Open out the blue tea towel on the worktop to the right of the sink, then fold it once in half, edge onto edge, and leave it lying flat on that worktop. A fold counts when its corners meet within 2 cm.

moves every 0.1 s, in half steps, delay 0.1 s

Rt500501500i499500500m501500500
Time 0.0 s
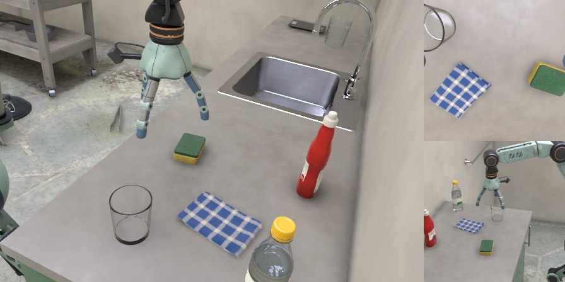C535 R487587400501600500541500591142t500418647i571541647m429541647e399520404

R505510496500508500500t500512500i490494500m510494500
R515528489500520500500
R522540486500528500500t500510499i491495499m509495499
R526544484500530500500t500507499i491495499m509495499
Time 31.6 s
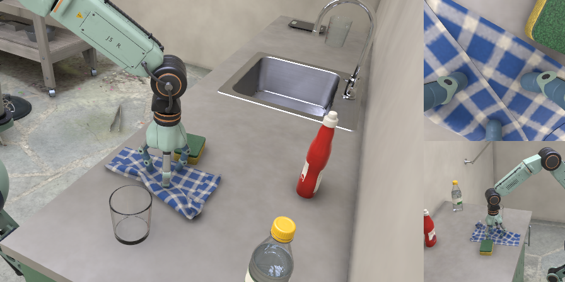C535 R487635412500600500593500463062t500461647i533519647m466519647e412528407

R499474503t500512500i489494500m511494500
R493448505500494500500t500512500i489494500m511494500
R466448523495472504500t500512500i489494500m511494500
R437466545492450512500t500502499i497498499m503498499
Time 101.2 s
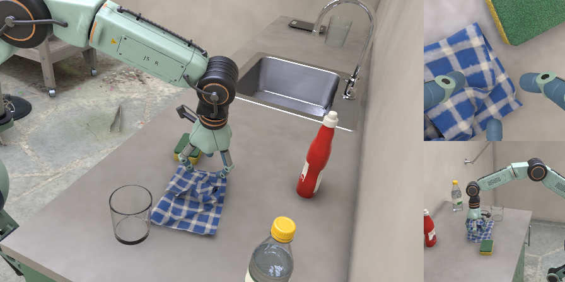C535 R512628411501597523592491537059t500462647i532518646m468518646e427544402

Rt500504500i496498500m504498500
Rt500503499i495497499m505497499
Rt500502500i498499500m502499500
Rt500503499i496498499m504498499
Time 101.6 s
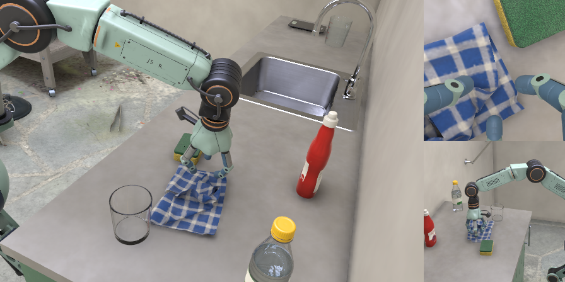C535 R512628411499597523591492540047t500468646i527516646m473516646e428546402

Rt500500501i500500501m500500501
hold
hold
Rm499500500
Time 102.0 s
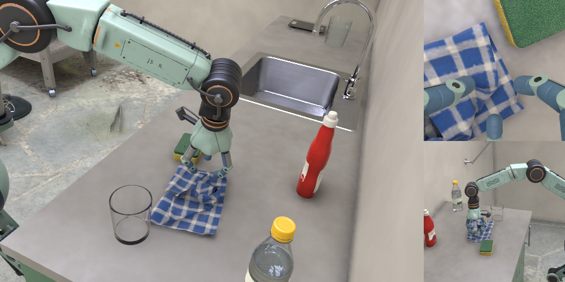C535 R512628411499597523591492540046t500469647i527515647m473516647e428545402

hold
hold
R500508500
R500518500
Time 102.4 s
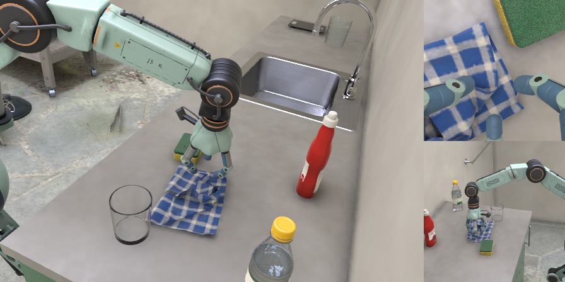C535 R512628411499597523591492540047t500469647i527516647m473515647e428545402

R500524500
R500524500
R500524500
R500520500
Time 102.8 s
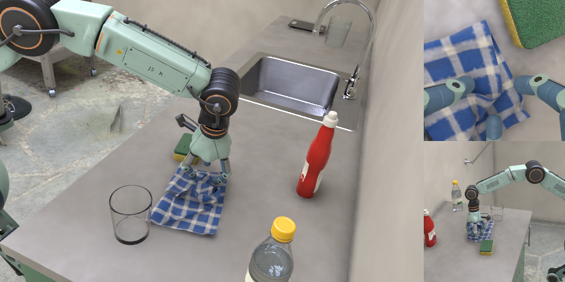C535 R512633411499597523591492540047t500469647i527516647m473515647e429547402

R500512500
hold
Rm498501501
hold
